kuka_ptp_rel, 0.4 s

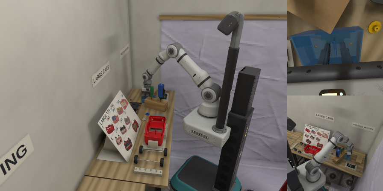R joints 0 46 95 1 39 -136, 633 9 19, 0 0 -100, 70 71 0, 22. Torso joints 482. Camera -390 1251 867, 58 -68 -45, -76 -64 -2

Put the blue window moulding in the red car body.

PTP_REL {A1 -0.08, A2 0.20, A3 -0.53, A4 -0.26, A5 0.76, A6 0.27}
GRIP(14.3)
